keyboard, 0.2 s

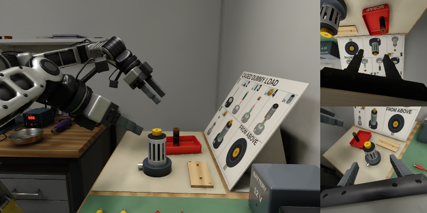R -80 155 488, 63 57 53, 64 0 -77, 80. L -4 125 699, 68 73 -3, 25 -19 95, 50. Camera 319, 0 22 98, 100 1 0

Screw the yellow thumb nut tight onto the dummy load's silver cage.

L> r7 w17 k1 q2 l6
